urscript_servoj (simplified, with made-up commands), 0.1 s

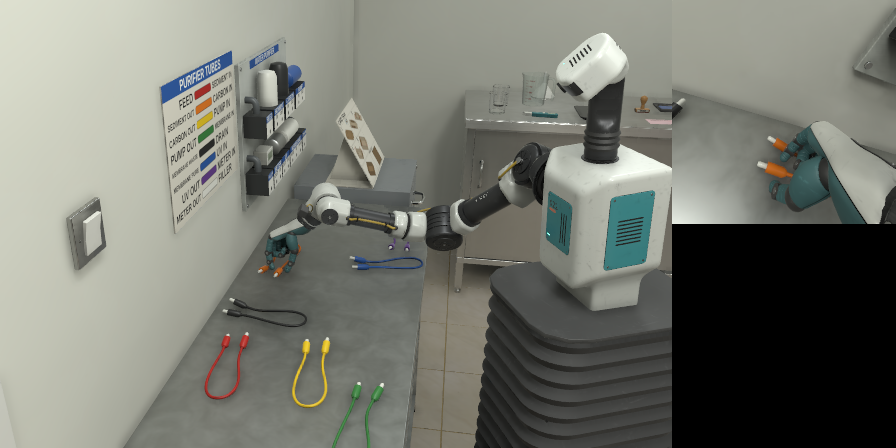R joints 27 40 81 32 -66 36, 570 -513 842, 17 24 -95, 81 -59 0, 16, tips 15 25 124, 15 69 125, 7 43 74, -10 41 66, -21 39 59. Torso joints 296. Base. Camera 819 1081 1668, -22 -89 -40, -97 24 0
servoj([0.4742, 0.6986, 1.4051, 0.5589, -1.1443, 0.6265])
rq_move(212)
set_thumb([0.015, 0.025, 0.124])
set_index([0.015, 0.069, 0.125])
set_middle([0.007, 0.043, 0.074])
set_ring([-0.010, 0.041, 0.066])
set_little([-0.021, 0.039, 0.059])
set_torso([0.296])
set_base([0.000, 0.000, 0.0000])

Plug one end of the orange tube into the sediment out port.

servoj([0.4389, 0.7884, 1.4421, 0.6449, -1.1478, 0.6426])
set_little([-0.021, 0.039, 0.060])
